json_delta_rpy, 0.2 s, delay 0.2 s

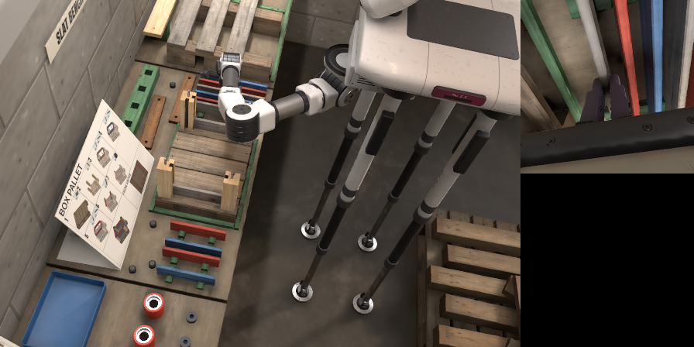R 588 -79 60, 0 0 -100, 0 -100 0, 9. Base. Camera 413 1268 1583, 0 -59 -81, -98 -17 12

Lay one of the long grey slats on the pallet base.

{"arm": {"position": {"x": -1.1, "y": 0.8, "z": 50.0}, "rotation": {"roll": -0.1, "pitch": -0.2, "yaw": 1.1}, "grip": 0.00}}
